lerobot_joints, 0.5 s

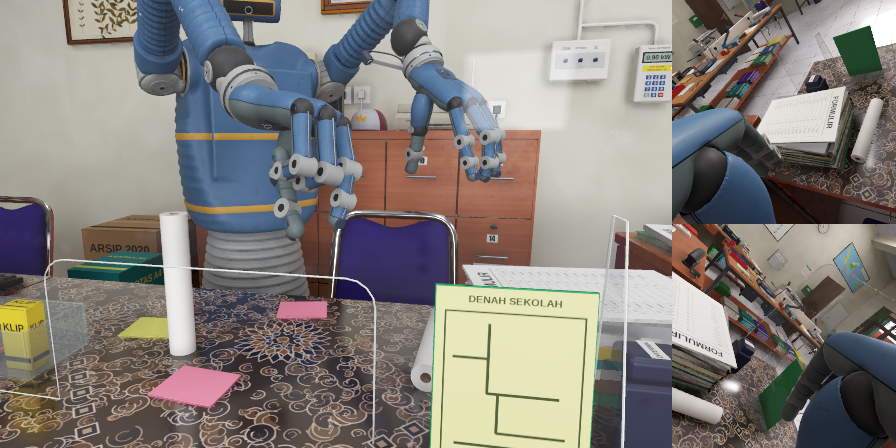R joints 120 8 6 77 -7 14 -22, 972 -301 211, 38 -15 -91, 90 29 33, 31, tips 26 35 198, 27 115 200, 11 70 119, -18 65 106. L joints 126 9 36 87 92 36 -103, 824 86 256, 0 0 -100, -100 0 0, 154, tips 26 17 196, 37 -167 199, 7 -168 200, -22 -169 194. Torso joints 279. Camera 1500 -602 319, -83 53 -19, 54 84 0
{"right_j1.pos": 119.9, "right_j2.pos": 8.4, "right_j3.pos": 6.3, "right_j4.pos": 76.5, "right_j5.pos": -7.1, "right_j6.pos": 14.3, "right_j7.pos": -22.3, "right_grip.pos": 20, "right_thumb_x.pos": 26.2, "right_thumb_y.pos": 35.5, "right_thumb_z.pos": 197.6, "right_index_x.pos": 27.2, "right_index_y.pos": 115.1, "right_index_z.pos": 199.6, "right_middle_x.pos": 10.7, "right_middle_y.pos": 69.6, "right_middle_z.pos": 119.1, "right_ring_x.pos": -18.3, "right_ring_y.pos": 64.6, "right_ring_z.pos": 106.3, "left_j1.pos": 126.1, "left_j2.pos": 9.2, "left_j3.pos": 35.9, "left_j4.pos": 86.8, "left_j5.pos": 92.1, "left_j6.pos": 35.7, "left_j7.pos": -102.9, "left_grip.pos": 100, "left_thumb_x.pos": 26.4, "left_thumb_y.pos": 17.3, "left_thumb_z.pos": 196.4, "left_index_x.pos": 37.1, "left_index_y.pos": -167.0, "left_index_z.pos": 198.5, "left_middle_x.pos": 7.0, "left_middle_y.pos": -167.6, "left_middle_z.pos": 199.6, "left_ring_x.pos": -22.1, "left_ring_y.pos": -168.6, "left_ring_z.pos": 193.7, "t1.pos": 279.2}

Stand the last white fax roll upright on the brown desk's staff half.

{"right_j1.pos": 102.1, "right_j2.pos": 4.7, "right_j3.pos": 11.1, "right_j4.pos": 58.5, "right_j5.pos": -18.6, "right_j6.pos": 22.1, "right_j7.pos": -26.5, "right_grip.pos": 20, "right_thumb_x.pos": 26.3, "right_thumb_y.pos": 34.6, "right_thumb_z.pos": 197.4, "right_index_x.pos": 27.0, "right_index_y.pos": 114.9, "right_index_z.pos": 199.6, "right_middle_x.pos": 10.6, "right_middle_y.pos": 69.8, "right_middle_z.pos": 119.4, "right_ring_x.pos": -18.3, "right_ring_y.pos": 64.5, "right_ring_z.pos": 106.4, "left_j1.pos": 126.1, "left_j2.pos": 9.3, "left_j3.pos": 35.9, "left_j4.pos": 86.8, "left_j5.pos": 92.3, "left_j6.pos": 35.8, "left_j7.pos": -103.1, "left_grip.pos": 100, "left_thumb_x.pos": 26.4, "left_thumb_y.pos": 17.3, "left_thumb_z.pos": 196.4, "left_index_x.pos": 37.1, "left_index_y.pos": -167.0, "left_index_z.pos": 198.5, "left_middle_x.pos": 7.0, "left_middle_y.pos": -167.6, "left_middle_z.pos": 199.6, "left_ring_x.pos": -22.1, "left_ring_y.pos": -168.6, "left_ring_z.pos": 193.7, "t1.pos": 279.2}
